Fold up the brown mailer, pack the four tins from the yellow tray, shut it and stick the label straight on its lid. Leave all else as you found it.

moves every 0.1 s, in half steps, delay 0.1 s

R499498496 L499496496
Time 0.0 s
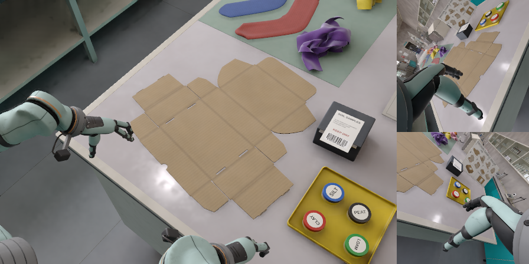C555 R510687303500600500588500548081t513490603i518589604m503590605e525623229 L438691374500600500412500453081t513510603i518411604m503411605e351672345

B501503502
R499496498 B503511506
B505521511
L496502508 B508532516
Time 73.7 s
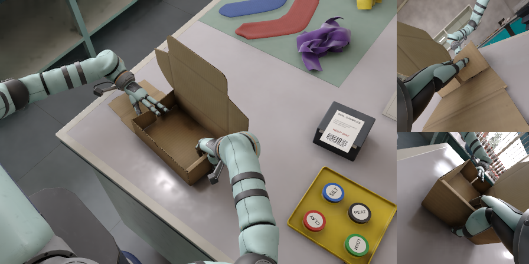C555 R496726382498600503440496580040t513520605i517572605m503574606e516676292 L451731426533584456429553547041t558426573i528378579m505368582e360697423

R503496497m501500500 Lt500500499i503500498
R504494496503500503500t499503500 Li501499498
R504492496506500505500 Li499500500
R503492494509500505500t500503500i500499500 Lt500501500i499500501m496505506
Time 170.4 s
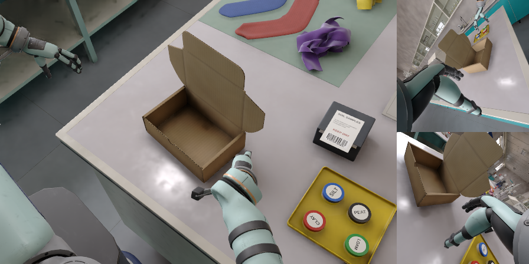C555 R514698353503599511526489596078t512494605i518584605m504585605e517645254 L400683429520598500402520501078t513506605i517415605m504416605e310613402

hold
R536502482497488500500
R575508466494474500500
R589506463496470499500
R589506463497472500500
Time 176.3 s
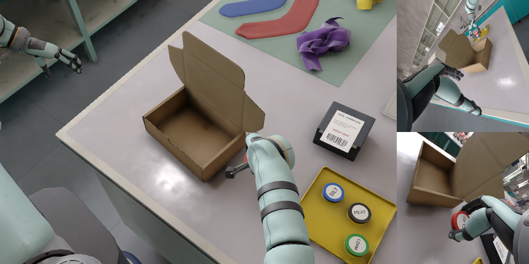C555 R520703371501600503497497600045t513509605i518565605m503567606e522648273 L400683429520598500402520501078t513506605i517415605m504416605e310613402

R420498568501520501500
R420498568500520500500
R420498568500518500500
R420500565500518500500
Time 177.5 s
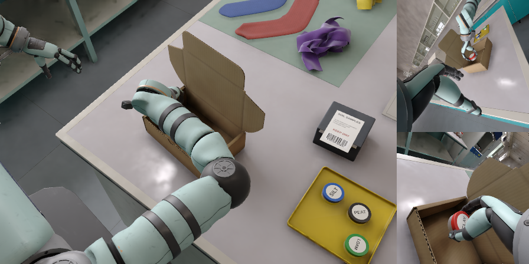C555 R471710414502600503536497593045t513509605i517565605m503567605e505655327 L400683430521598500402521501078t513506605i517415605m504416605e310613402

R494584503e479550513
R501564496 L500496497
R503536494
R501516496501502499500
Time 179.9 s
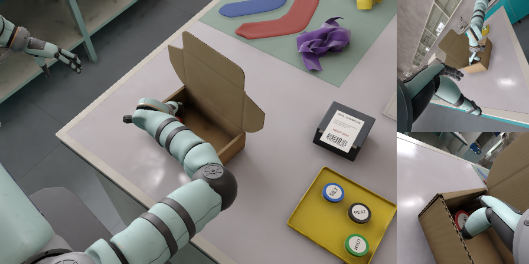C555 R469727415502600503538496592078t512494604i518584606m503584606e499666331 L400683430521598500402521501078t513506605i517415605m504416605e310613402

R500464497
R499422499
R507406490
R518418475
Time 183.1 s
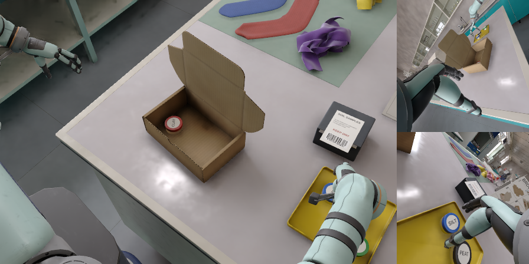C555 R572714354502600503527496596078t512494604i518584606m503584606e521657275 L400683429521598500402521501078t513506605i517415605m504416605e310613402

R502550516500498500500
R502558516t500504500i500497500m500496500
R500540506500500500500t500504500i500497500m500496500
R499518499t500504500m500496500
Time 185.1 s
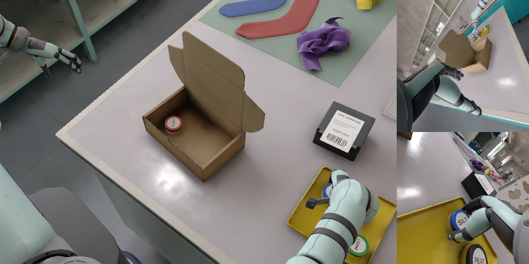C555 R573726356501600503526497596052t513506605i517572606m503569606e520664280 L400683429520598500402520501078t513506605i517415605m504416605e310613402

R497430500i500497500
R497434497e504460490
R497466497i500496500
Ri500495500
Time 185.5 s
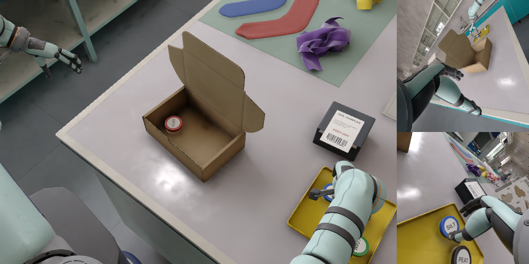C555 R573714356502600503526496596050t513507605i518569606m503569606e521657278 L400683429521598500402521501078t513506605i517415605m504416605e310613402

R500496500
Ri500494500
Ri500493500
Ri500493500
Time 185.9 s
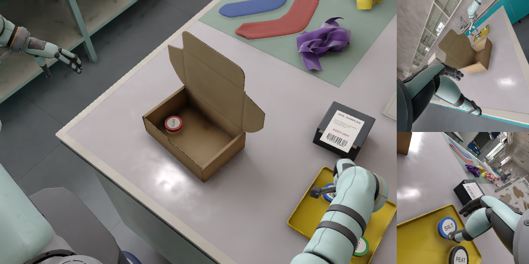C555 R573713357501600503526497596047t513507605i518563606m503569606e521657278 L401683429520598500402520501078t513506605i517415605m504416605e310613402

R497498497i500493500
Ri500493500
Ri500492500
Ri500492500
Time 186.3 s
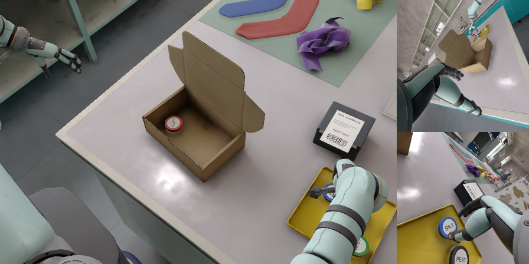C555 R573713356501600503526497596042t513507605i518554606m503569606e521657278 L400683429521598500402521501078t513506605i517415605m504416605e310613402

R499514499i500492499
R499550499t500499500i500492499
R499562499t500507500i500495498m500497499
R500540497t500502500i500498500m500498500
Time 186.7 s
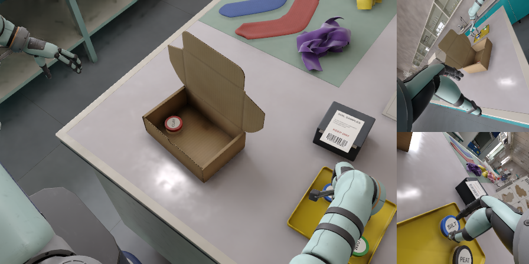C555 R573719356501600503526497596038t513507605i518545606m503569606e521660279 L400683429521598500402521501078t513506605i517415605m504416605e310613402

R498524496i500500501m500495500
R497530494m500495500
R500534494m500494500
Rm500495500
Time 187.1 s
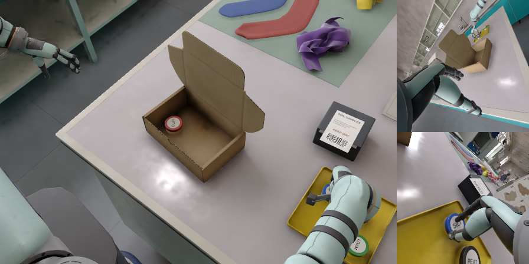C555 R573722357502600505527495596032t513508605i517539605m503564605e521663280 L399683429521598500402521501078t513506605i517415605m504416605e310613402

Rm500495500
Rm500494500
hold
Rt500510500i501523502m500504500
Rt500505500i502539498m500511499
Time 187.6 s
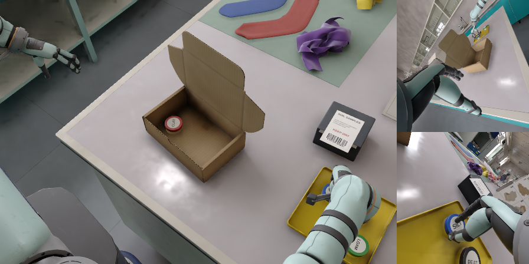C555 R573722357502600505527495596031t512506605i517538604m503561606e521663281 L399683429521598500402521501078t513506605i517415605m504416605e311613403

Rt500499500i500551494m501518498
Rt501489500i499547495m501523498
Rt501485500i497539496m501523498
Rt500489500i499509502m500508501
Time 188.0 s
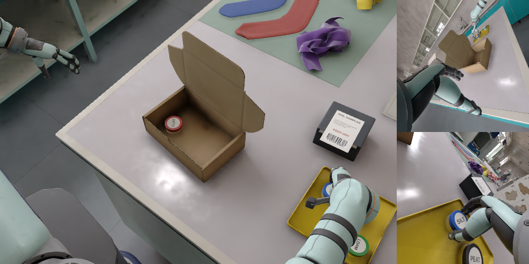C555 R572725356501600504526496596062t512506605i518581601m504579604e520664280 L400683429521598500402521501078t513506605i517415605m504416605e311613402

Ri501493506m499499502
Rm499495502
hold
hold
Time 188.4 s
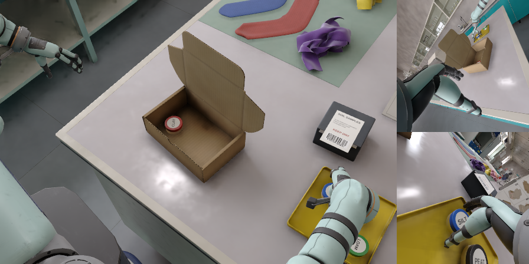C555 R573726356501600503526497596080t513494605i517587604m503586605e521664280 L401683429521598500402521501078t513506605i517415605m504416605e310613402

Ri500499501
hold
R499492499
R496480496
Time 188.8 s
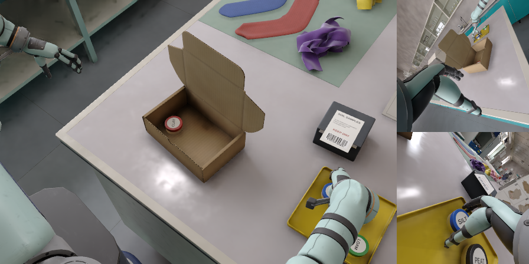C555 R573726356501600503526497596078t512494605i518585605m503585605e520664280 L401683429520598500402520501078t513506605i517415605m504416605e310613402

R496472493
R496472493
R497472494
R497472497
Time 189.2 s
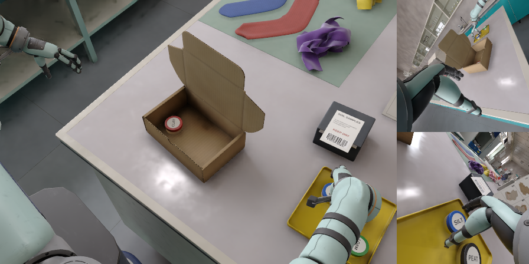C555 R573721355502600503526496596078t512494605i518584606m503585605e521662278 L400683429521598500402521501078t513506605i517415605m504416605e310613402

R497472494
R497472494
R497476494
hold
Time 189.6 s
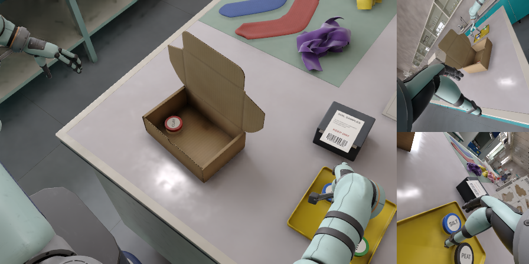C555 R573716355501600503526497596078t512494605i518584606m503585605e521658276 L400683429521598500402521501078t513506605i517415605m504416605e310613402

hold
hold
R502532507t500504500i500496500m500496500
R502564513
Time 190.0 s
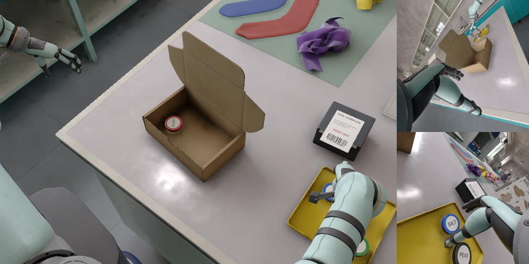C555 R572715354501600503526497596078t512494605i518584606m503585605e521658276 L400683429521598500402521501078t513506605i517415605m504416605e310613402

R500554508i500497500m500496500
R499530501500500500500t500503500i500497500m500495500
R499510499t500503500i500497500m500495500
Rt500503500i500497500m500495500
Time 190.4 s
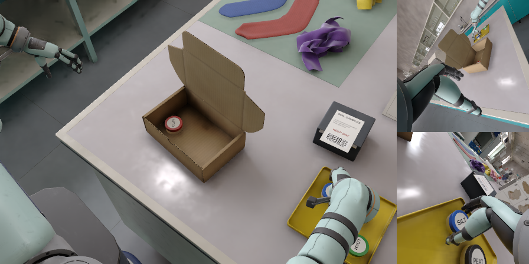C555 R573726357501600503526497597068t513499605i517579606m503580605e520665280 L401683429520598500402520501078t513506605i517415605m504416605e310613402

Rt500503500i500497500m500495500
Rt500503500i500497500m500495500
R499498499i500497500m500495500
Rt500503500i500497500m500495500
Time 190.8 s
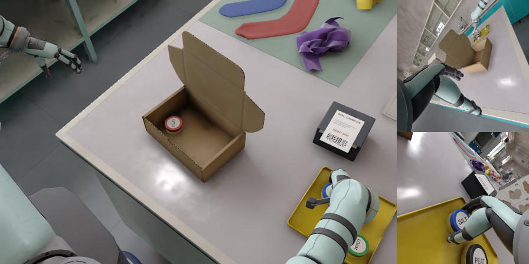C555 R573726356501600503526497596059t513503605i517575606m503573605e520665280 L400683429521598500402521501078t513506605i517415605m504416605e310613402

Ri500497500m500495500
Rt500503500i500497500m500495500
Ri500497500m500495500
Rt500503500i500496500m500499500
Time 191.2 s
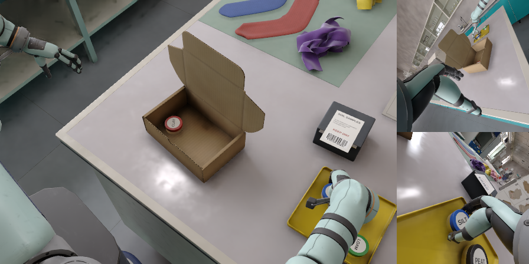C555 R573726356501600503526497596052t513505605i517572606m503568606e520665280 L400683429521598500402521501078t513506605i517415605m504416605e310613402

Rt500498500
Ri500496500
Ri500495500
R499494499t500498500e502492504
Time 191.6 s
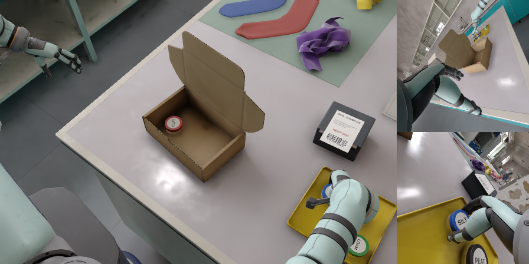C555 R573726356501600503526497596050t513504605i517567606m503567606e520665280 L400683429521598500402521501078t513506605i517415605m504416605e310613402

R499486499i500499500
R499470499t500507500i500496499m500497499
R497442500t501515499i500491498m500495498
R497424497t501520498i500488497m500493498
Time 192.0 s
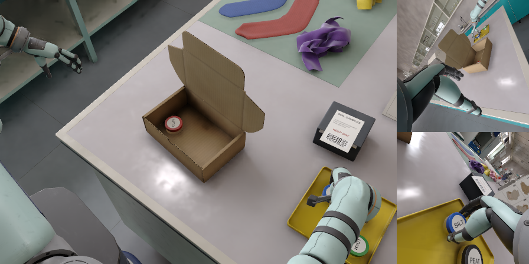C555 R573722357501600503526497596048t513505605i517564605m503565605e521662280 L401683429520598500402520501078t513506605i517415605m504416605e310613402

R497446497
R499480499t501517497i500488498m500491499
Rt499495501i500505502m500500502
Rt499498502i500502503m500499502
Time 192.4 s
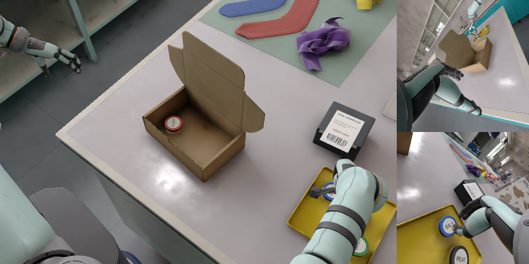C555 R573713356501600503526497596017t514525603i517551603m503557603e522657278 L400683429521598500402521501078t513506605i517415605m504416605e310613402

Rt499500502i500501502m500498502
Rt500504500i500496500m500495500
Rt500507500i500494500m500494500
Rt500506500i500495500m500494500
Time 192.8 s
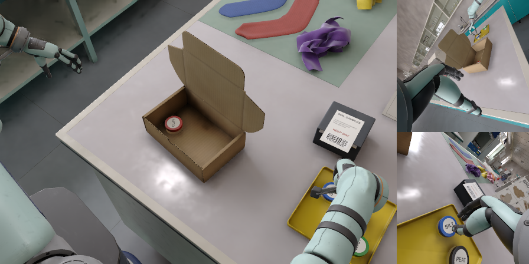C555 R573713356501600503526497596018t513523605i517553605m503554605e522657278 L400683429520598500402520501078t513506605i517415605m504416605e310613402

Rt500505500i500495500m500495500
Rt500495500i500507500m500505500
R497498497t500488500i500514500m500513500
Rt500483500i500519500m500516500
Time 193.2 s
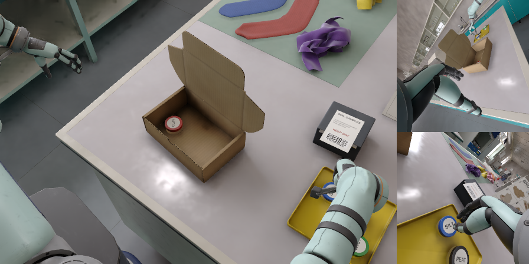C555 R573713356501600503526497596015t513525605i517552606m503553606e521657278 L400683429520598500402520501078t513506605i517415605m504416605e310613402

R498498496t500482500i500519500m500518500
R497498494t500482500i500518500m500518500
R497498494t500483499i500517499m500518499
R498498496
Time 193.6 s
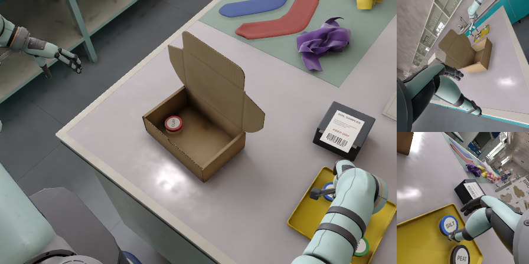C555 R573714356501600503526497596060t513503605i517576606m503576606e521657277 L400683429521598500402521501078t513506605i517415605m504416605e310613402

R498498496
R498498496t500497500
R496498496
R496498496
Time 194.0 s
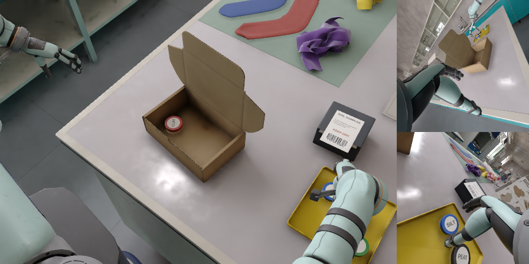C555 R573714355501600503526497596078t513494604i517584605m503584605e521657277 L400683429520598500402520501078t513506605i517415605m504416605e310613402

R498500496
R498500496
hold
R497498497
hold
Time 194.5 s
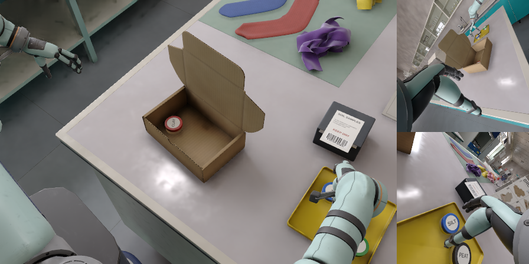C555 R572714354501600503526497596078t513494604i517584605m503584605e521657276 L400683429520598500402520501078t513506605i517415605m504416605e310613402

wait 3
R497496497
hold
hold
R500532508t500502500i500497500m500497500
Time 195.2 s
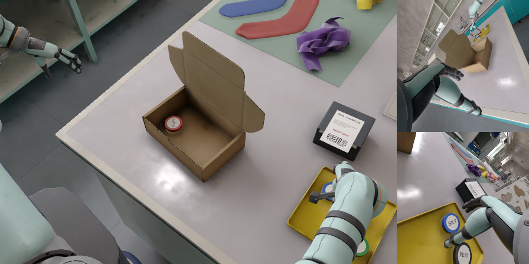C555 R572714354501600503526497596078t513494604i517584605m503584605e521657275 L400683429521598500402521501078t513506605i517415605m504416605e310613402

R502564516501502499500t500505500i500493500m500494500
R502554513
R500530503500500500500t500504500i500494501m500494501
R499510499t500504500i500493501m500494501
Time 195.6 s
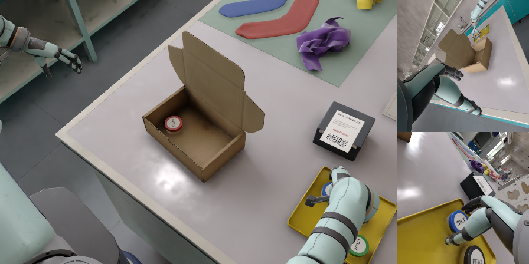C555 R573725357501600504527496596067t513499605i517578605m503579605e521664280 L401683430520598500402520501078t513506605i517415605m504416605e310613402

R497500497t500504500i500494500m500495500
Rt500504500i500497500m500495500
Rt500504500i500497500m500495500
Rt500504500i500496500m500495500
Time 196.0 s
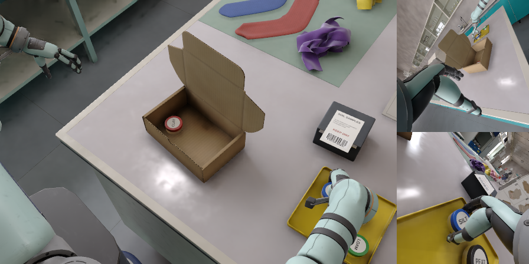C555 R573726357501600503527496596056t513503605i517572606m503572605e520665280 L400683429521598500402521501078t513506605i517415605m504416605e310613402

Rt500504500m500495500
Rt500504500i500496500m500495500
Rt500504500i500495500m500495500
Rt500499500m500500499
Rt500507499m500498499
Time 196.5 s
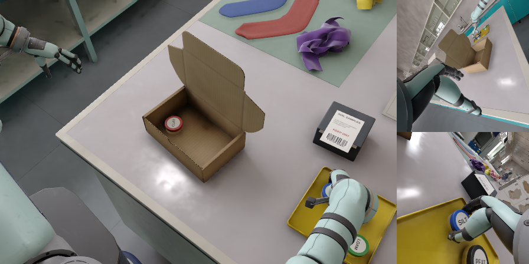C555 R573726357501600503527496596048t513506605i517567606m503567606e520665280 L400683429521598500402520501078t513506605i517415605m504416605e310613402

Rt500516499i500494499m500496499
Rt501522498i500490498m500493499
Rt501520498i500489498
R499494499t501520497i500486497m501491498
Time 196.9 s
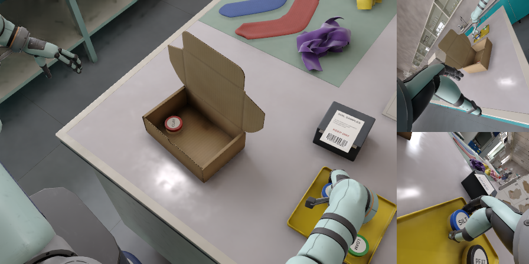C555 R573726357501600503527496596046t513508605i518566605m503567605e520665280 L400683429520598500402520501078t513506605i517415605m504416605e310613402

R499484499
R499470499i499487498
R496442499
R496422499
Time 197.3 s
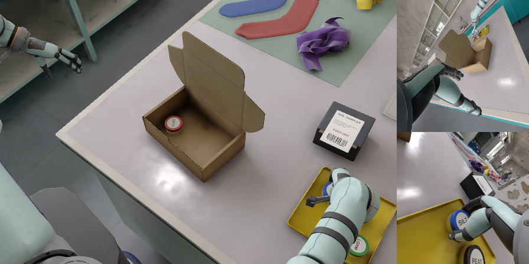C555 R573723357501600503527496596045t513508605i518565605m503566605e521663280 L401683429520598500402520501078t513506605i517415605m504416605e310613402

R497446497
R499480499
hold
hold
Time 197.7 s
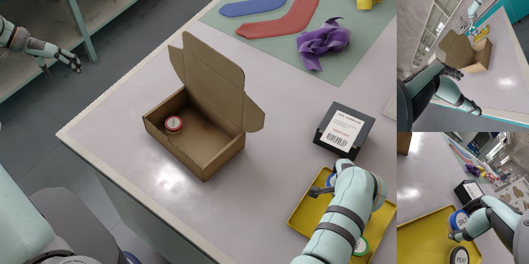C555 R573713357501600503527496596045t513508605i518565605m503566605e521658277 L400683429521598500402521501078t513506605i517415605m504416605e310613402

R467470515e501472490
R430444528e502450480
R414444518500504500500
R408456504501506501500
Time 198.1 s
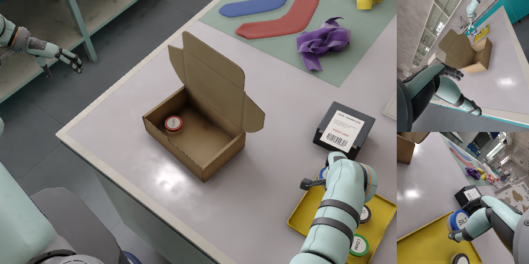C555 R566708360501600503527496596045t513508605i518565605m503566605e522652275 L401683429520598500402520501078t513506605i517415605m504416605e310613402

R403470489501506501500
R400480478501508501500
R402488479501510501500
R405492488501510501500
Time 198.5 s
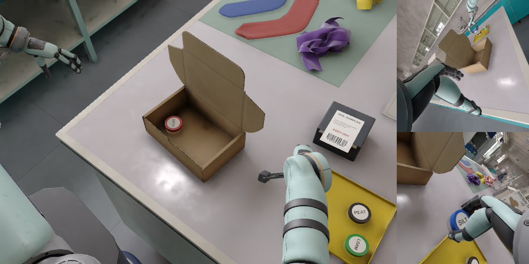C555 R545701359502600505532495594045t513508605i518565605m503566605e520643264 L400683429521598500402521501078t513506605i517415605m504416605e310613402

R408494507t502521497
R415496530499504501500
R424500555
R429502573
